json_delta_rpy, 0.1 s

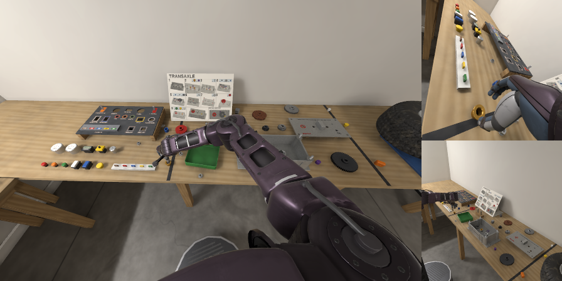R 570 56 64, 0 0 -100, 92 40 0, 44, tips 13 11 104, 20 67 105, 6 68 105, -8 34 55, -18 33 50. Base. Head -20 50. Camera 124 -28 671, 60 -22 -77, -34 -94 0

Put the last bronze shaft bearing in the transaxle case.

{"arm": {"position": {"x": 0.1, "y": 0.2, "z": -0.5}}}
